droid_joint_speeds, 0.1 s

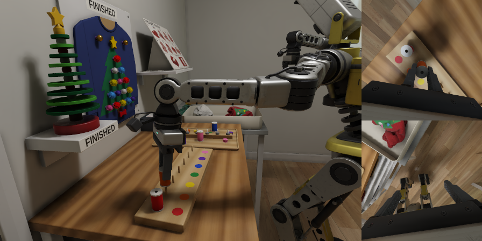R joints 115 48 -86 126 -63 97 -99, 306 -151 245, 0 0 -100, 0 -100 0, 110. L joints 108 112 -99 62 -102 87 -156, 139 762 89, 3 12 -99, 96 -28 0, 26. Torso joints 380. Base. Camera -279 989 356, 80 -54 -27, -58 -82 -5

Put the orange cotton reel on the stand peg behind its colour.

[0.00, 0.00, 0.00, 0.00, 0.00, 0.00, 0.00, 0.00, 0.01, 0.01, -0.19, -0.02, 0.07, -0.16, 0.01, 0.82, 0.000, 0.000, 0.000, 0.00]
